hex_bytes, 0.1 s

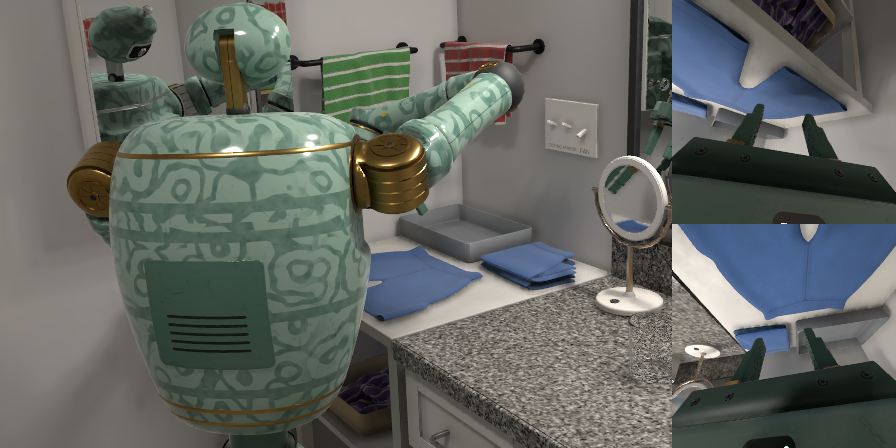R 125 466 1701, 41 87 28, -55 0 83, 55. L -68 564 1725, 40 75 53, -80 1 59, 55. Base. Camera 1508, -2 28 96, 100 7 0

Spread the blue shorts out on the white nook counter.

7F782582180080080080E7FE80B80F800800800810800800800
